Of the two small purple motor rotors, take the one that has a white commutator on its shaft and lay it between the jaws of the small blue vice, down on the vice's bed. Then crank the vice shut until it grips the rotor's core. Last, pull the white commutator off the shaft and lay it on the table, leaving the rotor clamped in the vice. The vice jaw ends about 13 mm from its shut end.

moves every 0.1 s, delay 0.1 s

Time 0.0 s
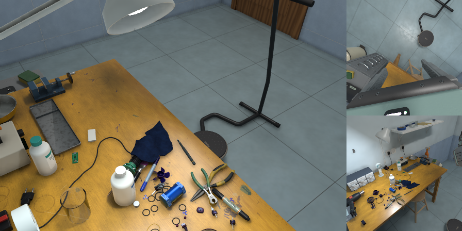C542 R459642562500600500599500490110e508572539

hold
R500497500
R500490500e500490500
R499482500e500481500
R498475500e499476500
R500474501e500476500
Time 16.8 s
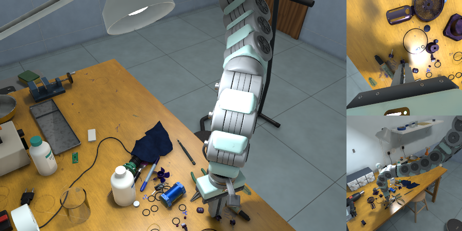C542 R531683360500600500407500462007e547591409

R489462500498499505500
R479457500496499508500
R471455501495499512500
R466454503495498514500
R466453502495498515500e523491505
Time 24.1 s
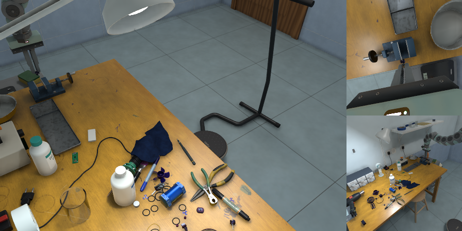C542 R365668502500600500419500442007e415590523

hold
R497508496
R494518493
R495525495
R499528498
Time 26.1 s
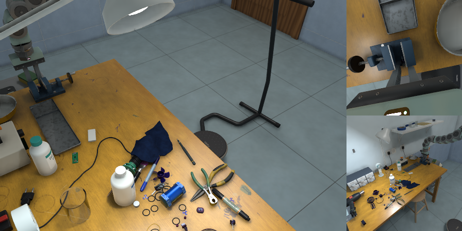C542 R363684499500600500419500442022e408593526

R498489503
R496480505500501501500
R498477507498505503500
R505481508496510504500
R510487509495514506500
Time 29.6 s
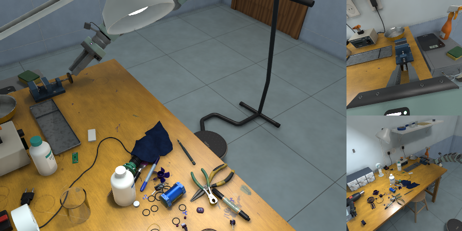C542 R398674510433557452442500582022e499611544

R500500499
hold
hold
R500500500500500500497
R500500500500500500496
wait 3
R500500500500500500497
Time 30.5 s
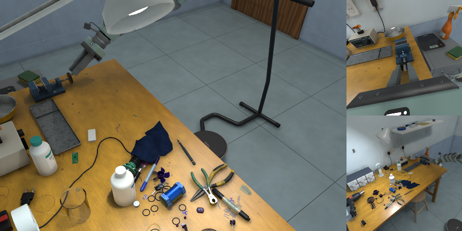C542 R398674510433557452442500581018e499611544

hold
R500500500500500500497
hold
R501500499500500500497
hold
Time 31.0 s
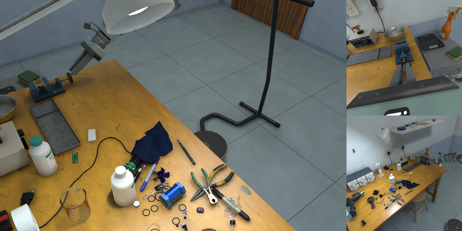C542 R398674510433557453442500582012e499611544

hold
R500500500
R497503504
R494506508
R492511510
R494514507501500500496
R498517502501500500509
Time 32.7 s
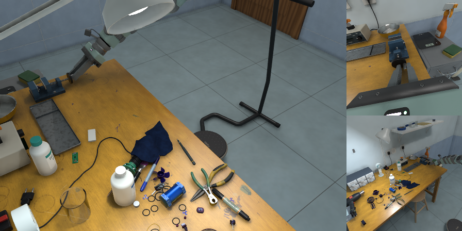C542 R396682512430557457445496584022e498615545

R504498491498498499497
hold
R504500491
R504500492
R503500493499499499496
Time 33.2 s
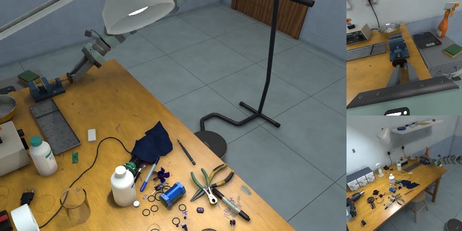C542 R396682512430557457445496583022e497615546

R503500494
R503500495
R503500496498499499496
R502501497
hold
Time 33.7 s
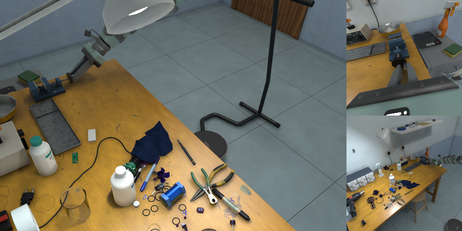C542 R396682512431558456445497583019e497616546

R502500498500499500500
hold
R501500499500499500497
R501500498499500500496
R502500498
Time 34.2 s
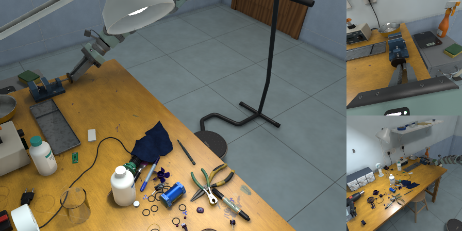C542 R395682512431557456444497583015e497616547

hold
R502500497500499499497
hold
hold
hold
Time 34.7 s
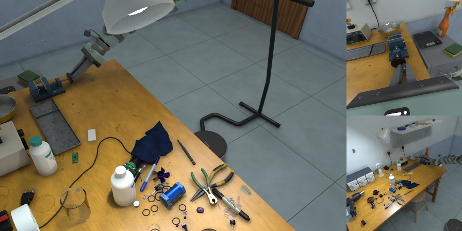C542 R395682513431558456444497583013e496616547

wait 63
R503500497500500500506
hold
hold
hold
hold
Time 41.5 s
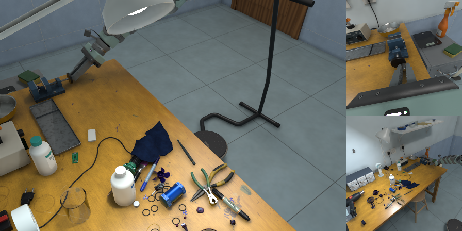C542 R396682512431558456445497583016e497616547

R501499499
R501498499499499500500
R501495500498497499500
R501494501497497499500
R501496500498498499500
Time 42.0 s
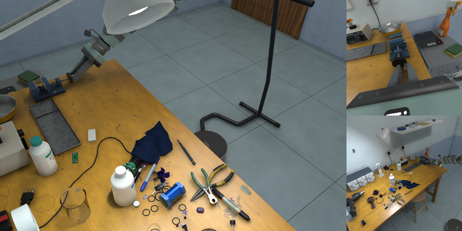C542 R396682512432558454443498582020e496616548

hold
hold
R500498501
R500496503
hold
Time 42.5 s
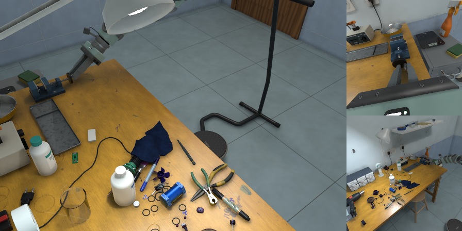C542 R396680512434557452441500581019e496616549

hold
hold
R500500500500500500496
hold
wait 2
R500500500500500500496
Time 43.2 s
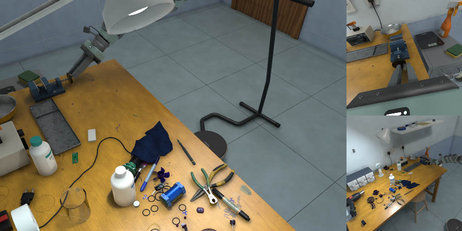C542 R396680513434557452441500581015e496616549

hold
R500500499500500500497
hold
R501501498
R502506497
R503511494
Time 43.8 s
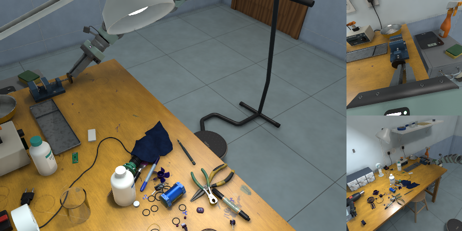C542 R396680513433557452442500581012e496616549

R506512491
R508510488
R510505485
R510498485
R510492484
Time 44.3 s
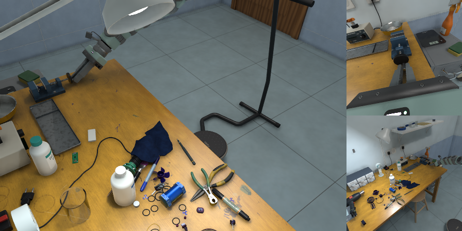C542 R398684510433557453442500581012e497617547

R507489488
R504486493
R501485497
R498484501
R496485504e500495501
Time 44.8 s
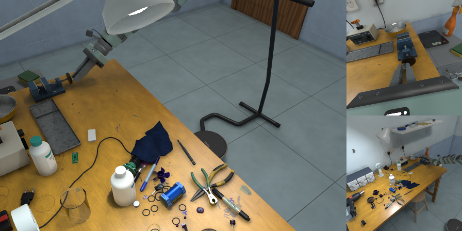C542 R400679506434558452442500581012e499612542

R493488508
R491491511
R489496513
R489504513
R488509514
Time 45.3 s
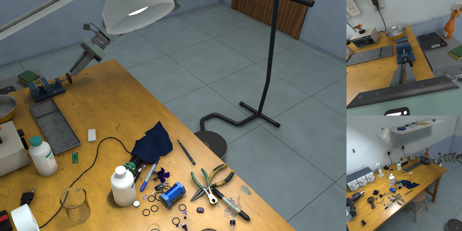C542 R398675508435558450441502580011e497611544

R489514512
R495516505
R499516500
R503515494
R506515490
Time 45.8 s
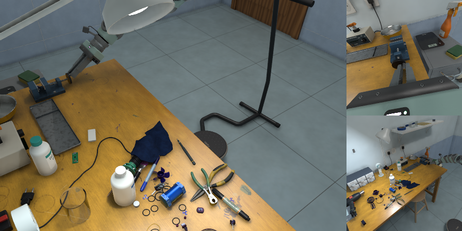C542 R395680513433557452442501581012e495616548

R510510485
R512504482
R512501482
hold
hold
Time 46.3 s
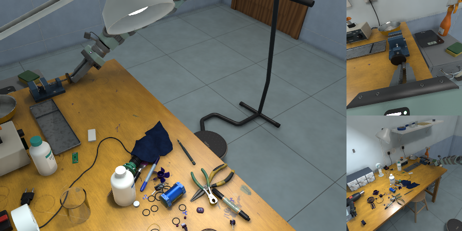C542 R396685510433558453442499582012e496617547

hold
hold
R502499499500499500497
R503497497
R505494493
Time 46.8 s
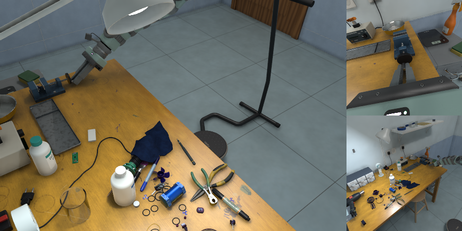C542 R398684508434558452441500581011e496617547

R506489491
R506485492499500500506
R503483496
R499483501
R496484505
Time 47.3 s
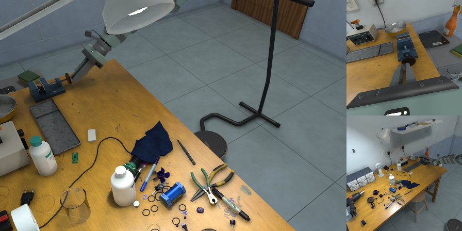C542 R399679506435558451441501581012e497611541

R493488509
R490492512
R488498515
R488506516e495512512
R488512514
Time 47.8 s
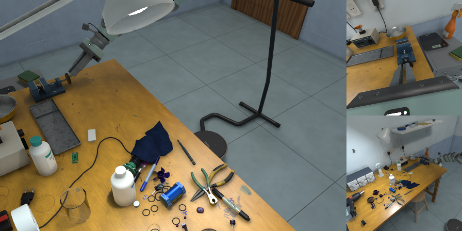C542 R397674508435557450440502580012e496610542

R493515508
R497517503
R501517497
R506516492
R509512487
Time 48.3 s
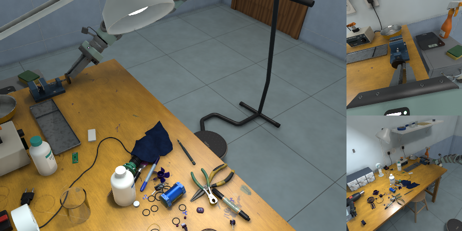C542 R394682512433557452442500581012e494617547

R512506482
R515500479
R516494476
R504499492499500500506 B500500500
R504502491499499500506
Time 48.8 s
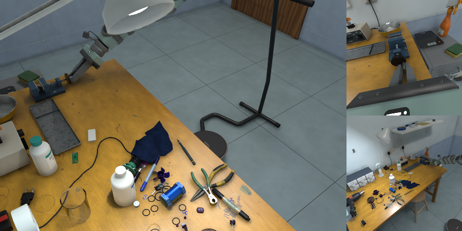C542 R394683512431558456444497583013e495616544

R505501491499499499506
R505500491499499499500
R505500491499499500506
R505500490499498500506
R504500492
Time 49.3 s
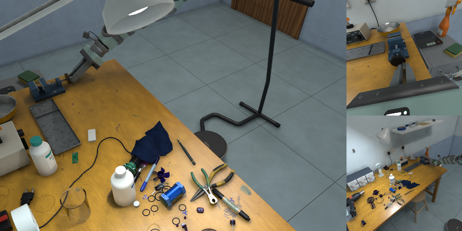C542 R394684511431558456445497583012e495616545

hold
R503501494
R503501495499499499500
hold
R502500497
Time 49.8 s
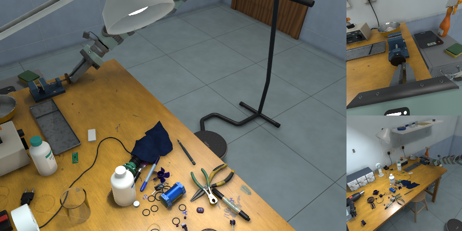C542 R394684511432558455444498583012e495617546

R502501498
R502501498499499500510
R502501498500499500508
hold
hold
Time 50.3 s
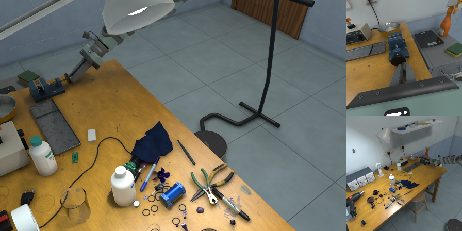C542 R394684511432558454443498582016e494617546

R500500500
hold
R500499500
R500495501499500500500
R500492501498499499500
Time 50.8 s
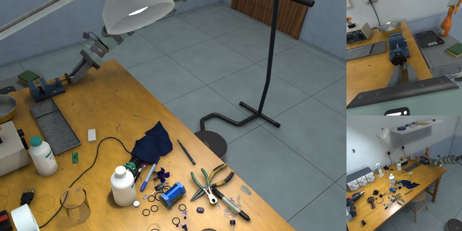C542 R395684511432558454443498582020e494617546

R500491500
R500492500499498499500
R500495501
hold
hold
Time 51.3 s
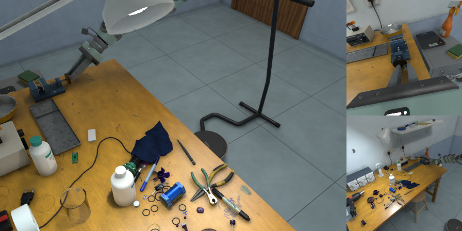C542 R394680511434558452441501581020e494615545

hold
R500500499500500500496
hold
hold
hold
R500500500500500500496
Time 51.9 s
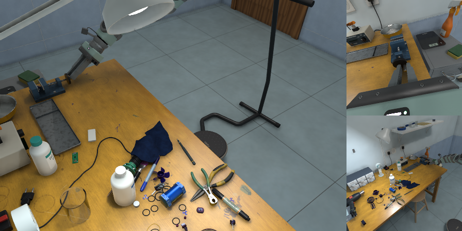C542 R395680511434558452441501581016e494615545

hold
R501500499500500500497
hold
hold
R502505497500500500497
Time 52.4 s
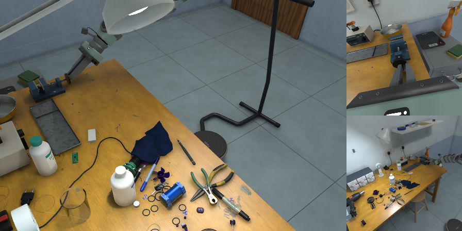C542 R394680511434558452441500581012e494615545

R504511494
R506513491
R506508491
R508505489
R509502488
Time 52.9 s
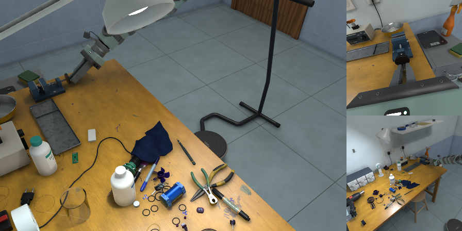C542 R397683508433557452442500581012e496616545

R508497488
R507493489
R506490490
R504488494
R502487496
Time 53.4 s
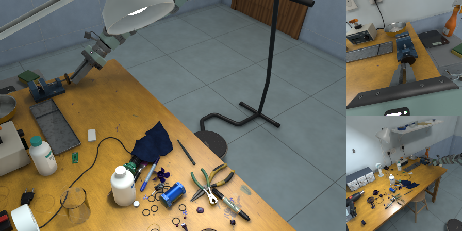C542 R398680505434558453442500581012e497612540

R500486499
R498486502
R496488504
R494490507499500501500
R492492510e497504508
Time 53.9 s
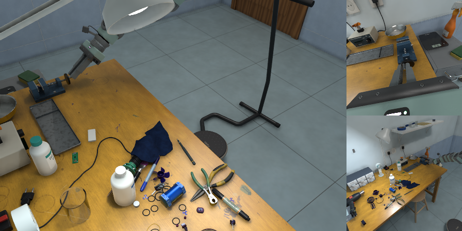C542 R397675506435558451441501581012e496609539

R490496511
R490501512501501501497
R488505514
R489509514
R493512508501501501500
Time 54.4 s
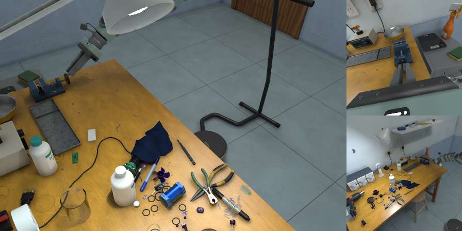C542 R394676510435557450441502581012e493613543

R496514504501501501506
R498514500
R502514496501500500506
R504514492501500499500
R507512489
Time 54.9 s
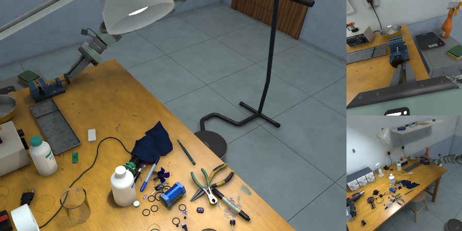C542 R393682511433556452442500581011e493617546

R508507489
hold
hold
hold
hold
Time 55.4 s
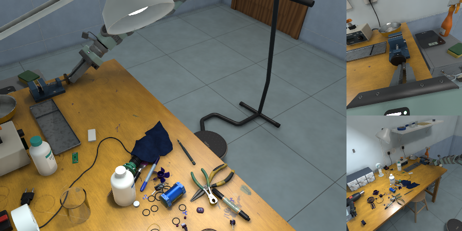C542 R394684511433557453443500582012e493617545

hold
hold
R507500491499498499510
R507500491499498499507
hold
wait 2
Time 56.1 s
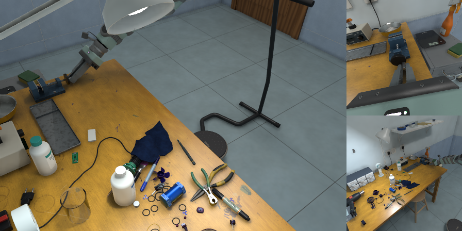C542 R394684510433557453442500581021e493617545

hold
R503499495
R501499499
R499498501
R499495502
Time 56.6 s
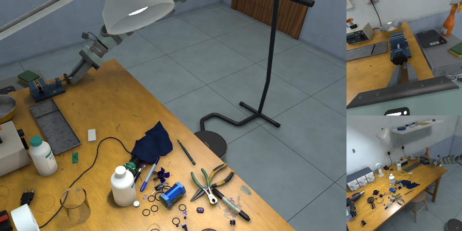C542 R394684510434557452441501581019e493617545

R499493502
R499492501
R499494500
R500497500
hold
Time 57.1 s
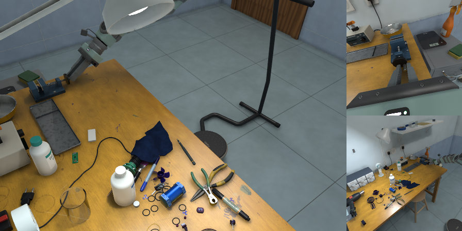C542 R394681510434557452441501581019e493615544

hold
hold
R500500500500500500497
hold
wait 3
R500500500500500500497
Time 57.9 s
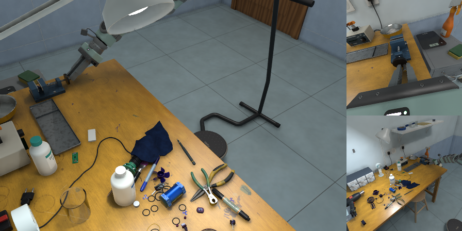C542 R394681510434557452441501581016e493615544

hold
R500500500500500500497
hold
hold
R502501498
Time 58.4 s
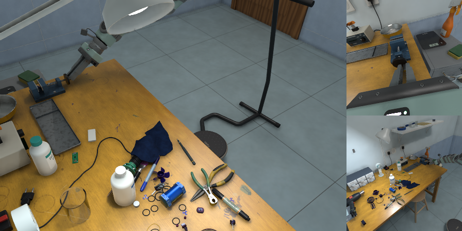C542 R394681511434557452441501581012e493616544

R505505493
R508509488500500500500
R510508485
R510505486
R510502486
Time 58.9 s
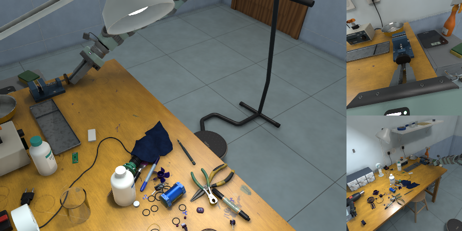C542 R396684506433557452442500581012e495616543

R509500488
R508497488
R507496490
R506493492
R504491495
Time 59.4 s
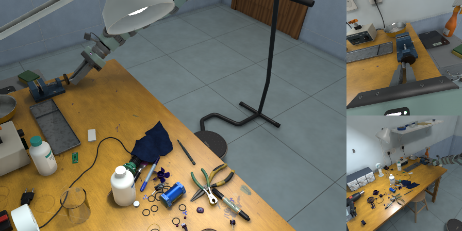C542 R398681504433557453442499582012e496612540

R502490498
R499488501
R496488505499499500497
R493488508499500500507
R491491510e496500504
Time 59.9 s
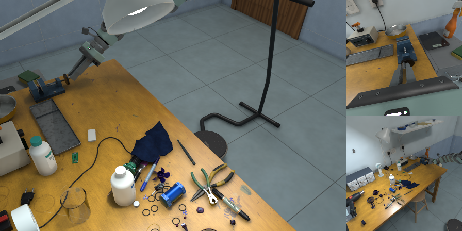C542 R397676506435558451441501581012e495610538

R490494512e496503506
R489497512
R489499513
R491503510
R493506507
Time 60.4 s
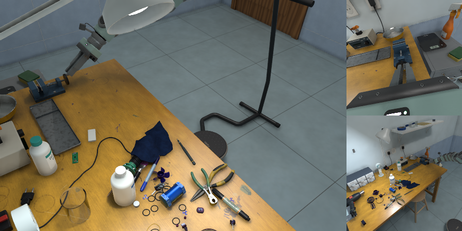C542 R393675510435557451441502581012e492612541

R495510504
R498511500
R501512496
R504514492501500500500
R508514487
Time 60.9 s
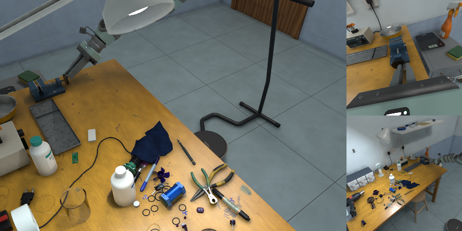C542 R392681511433557453442500582012e492615543

R510512484
hold
R508501489
hold
hold
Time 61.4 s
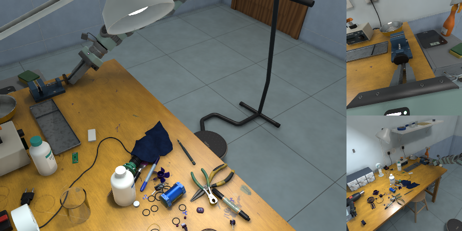C542 R394684508433558453442500582012e493616543

R506499492
R507499491
R507499489
R508498489
R508498489
hold
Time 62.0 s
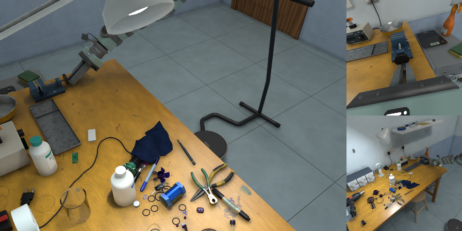C542 R394684508433558454443499582012e493616542

hold
R505499493498498499510
R504498495498498499505
R505488496
R506475497499499500500
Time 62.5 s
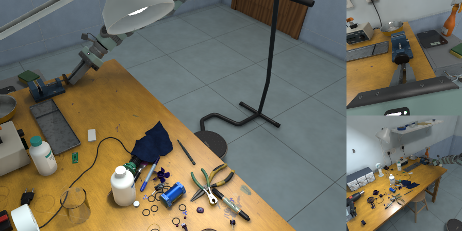C542 R394683508434558453442500581012e493615541

R505464498501498501500
R501465503506496501500
R491477505511493500500e486475488
R487489503514491499500e481487495
R484495503515489500500e480495499
